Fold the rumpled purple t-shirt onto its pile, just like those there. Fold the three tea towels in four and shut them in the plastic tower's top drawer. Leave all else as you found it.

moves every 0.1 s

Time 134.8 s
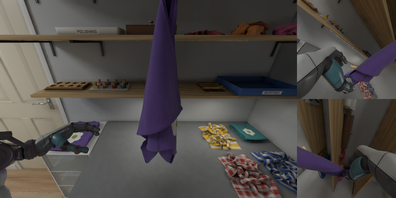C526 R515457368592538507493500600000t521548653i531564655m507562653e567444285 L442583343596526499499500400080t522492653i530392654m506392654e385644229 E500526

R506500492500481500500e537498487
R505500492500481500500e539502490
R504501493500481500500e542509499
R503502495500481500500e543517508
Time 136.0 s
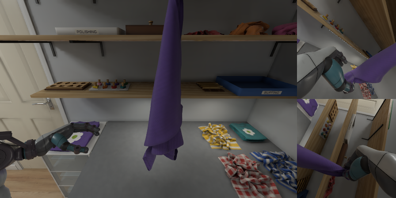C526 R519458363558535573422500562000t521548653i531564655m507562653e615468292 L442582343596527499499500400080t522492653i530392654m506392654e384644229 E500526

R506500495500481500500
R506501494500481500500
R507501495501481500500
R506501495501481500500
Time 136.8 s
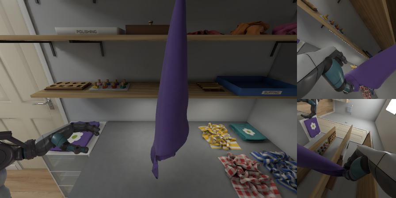C526 R522459359511532594401499512000t521548653i531564655m507562653e640490287 L442582343596527499499501400080t522492653i530392654m506392654e384644229 E500526

R507501496500481500500
R506501497500481501500
R506501498500481501500
R506501498500481500500
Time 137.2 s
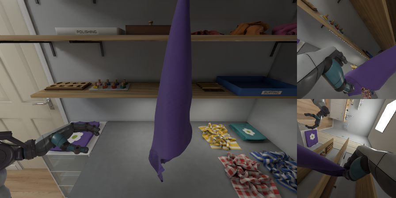C526 R524459357486532594401499485000t521548653i531564655m507562653e647501286 L442582343596527499499501400080t522492653i530392654m506392654e384644229 E500526

R506500497501481500500e508521501
R506501497501481500500
R506500498500481500500
R505500498500481500500
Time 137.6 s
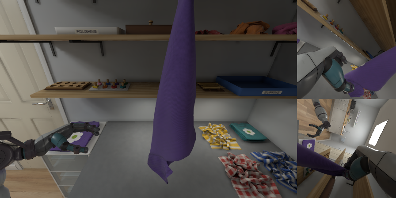C525 R525459355461530587409500459000t521548653i531564655m507562653e650510287 L442582343596527499499501400080t522492653i530392654m506392654e384644229 E500526

R505501499500481501500
R504502500500480501500e495520515
R503502500500480502500
R502501500501480502500
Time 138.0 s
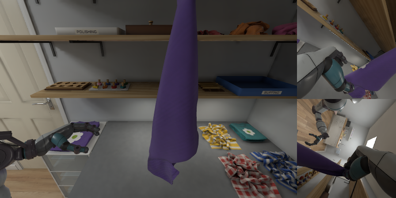C526 R526460354438528573424499435000t521548653i531564655m507562653e648519293 L442582343596527499499501400080t522492653i530392654m506392654e384644229 E500526

R502503501501480502500
R501502501500480501500
R501502501500480501500
R500501501500480502500e472521533
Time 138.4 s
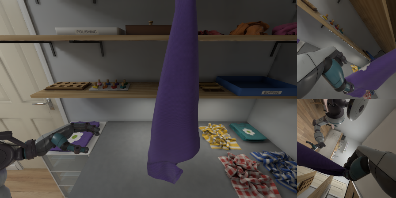C526 R527461353419526553445499416000t521548653i531564655m507562653e641526303 L442582343596527499499501400080t522492653i530392654m506392654e384644229 E500526

R500502501501480502500e463527540
R500503502501480501500e457527541
R500501501500480501500e453522538
R499502501500480501500e454517533
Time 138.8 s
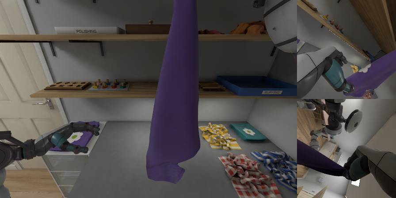C526 R527461352407523528471499404000t521548653i531564655m507562653e625537318 L442582343596527499499501400080t522492653i530392654m506392654e384644229 E500526

R499503501501480501500
R500503501501480501500
R500501500500481501500
R499501500500488501500
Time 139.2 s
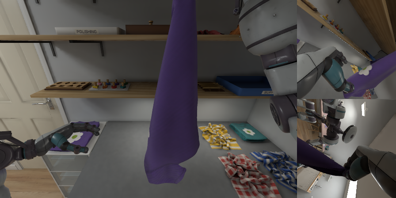C526 R527462351402520502498500400000t521548653i531564655m507562653e610539327 L442582343596527499499501400080t522492653i530392654m506392654e384644229 E500526

hold
hold
hold
hold
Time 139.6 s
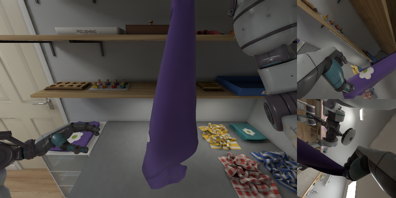C526 R527462351402520498502500400000t521548653i531564655m507562653e608539328 L442582343596527499499501400080t522492653i530392654m506392654e384644229 E500526

hold
hold
R500500501
hold
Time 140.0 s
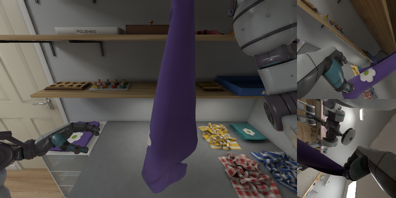C526 R527462351402520498502500400000t521548653i531564655m507562653e608539328 L442582343596526499499501400080t522492653i530392654m506392654e384644229 E500526

hold
hold
hold
hold
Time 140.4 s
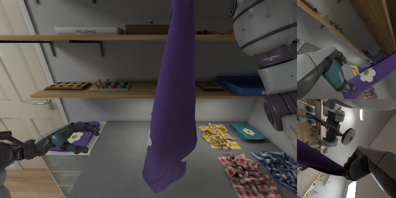C526 R527462351402520498502500400000t521548653i531564655m507562653e608539328 L442582343596527499499501400080t522492653i530392654m506392654e384644229 E500526

hold
hold
hold
hold
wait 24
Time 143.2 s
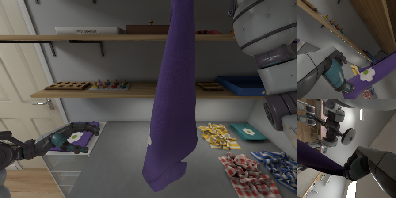C526 R527462351402520498502500400000t521548653i531564655m507562653e608539328 L442582343596526499499501400080t522492653i530392654m506392654e384644229 E500526

L516493506500496498500t500499500i500502500m500501500e510505507
L531486511500493496500t500495500i500506500m500505500e518510514
L539483513501492495500i500506500
L539484513501492495500t500496500i500506500m500505500
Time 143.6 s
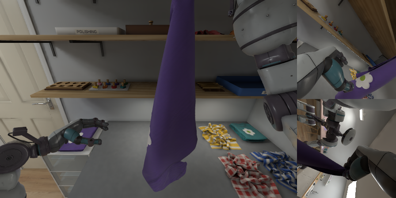C526 R527462351402520498502500400000t521548653i531564655m507562653e608539328 L454577348597521508508501400071t522488653i530397654m506396654e390647234 E500526

L539483513501491494500t500496500m500504500
L538483513501491494500i500503500m500501500e535513522
L538483513501491494500t500488500i500508500m500504500e540514524
L539482513501491494500t500499500i500499500m500501500e543512525
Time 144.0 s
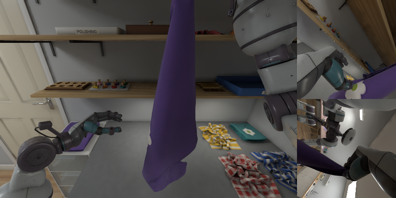C526 R527462351402520498502500400000t521548653i531564655m507562653e608539328 L471569354597513520520501402058t522480653i530404654m506400654e403652243 E500526

L539483513501492495500i500498500e547511524
L536484512501492495500i500496500e548509522
L523490507e532506514
L508497502e513503505
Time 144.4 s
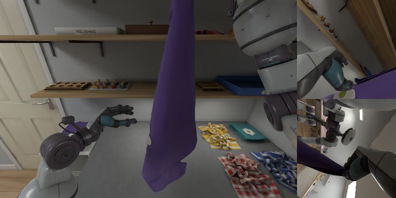C526 R527462351402520498502500400000t521548653i531564655m507562653e608539328 L482564359596507529529500404064t522484653i530400654m506400654e420655252 E500526

Le503500500
hold
hold
hold
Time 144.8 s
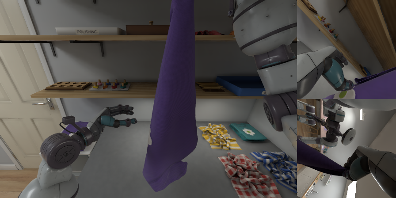C525 R527462351402520498502500400000t521548653i531564655m507562653e608539329 L482564359596507529529500404064t522484653i530400654m506400654e421656252 E500526

hold
hold
L500500500
hold
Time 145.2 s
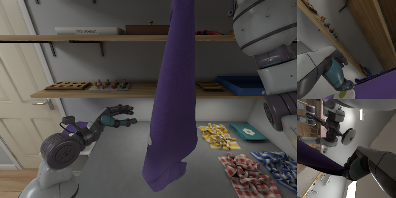C526 R527462351402520498502500400000t521548653i531564655m507562653e608539328 L482564359596507529529500404064t522484653i530400654m506400654e421656252 E500526

hold
hold
hold
R500500500
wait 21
L509499502500496500500t500496500i500503500m500503500e512503503
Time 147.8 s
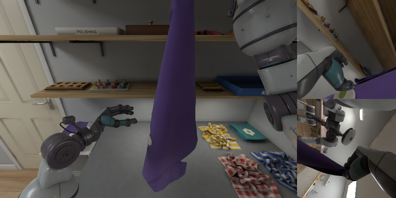C526 R527462351402520498502500400000t521548653i531564655m507562653e608539328 L483564359595507529529500404064t522484653i530400654m506400654e421655252 E500526

L517498504500492500500t500494500i500505500m500505500e516503505
L522497505500491500500i500505500m500505500e513501506
L522497505500491500500t500496500i500502500m500501500e510499507
L522498504500491500500t500488498i500507499m500503499e511500508
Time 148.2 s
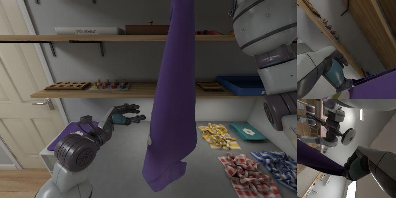C526 R527462351402520498502500400000t521548653i531564655m507562653e608539328 L491563362591507541541500409053t522478653i530405654m506405654e426656255 E500526

L520498504500491500500t499500500i499500500m501500500e511500509
L512497503500494500500i500499500m500501500e508499507
Lt500505501e503499503
hold
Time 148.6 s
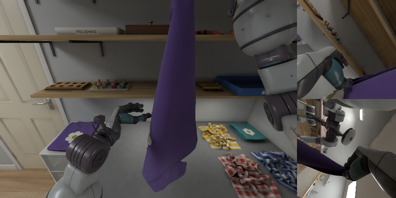C526 R527462351402520498502500400000t521548653i531564655m507562653e608539328 L495562363588507548548500412052t521478653i530406654m506406654e430656258 E500526

hold
hold
hold
hold
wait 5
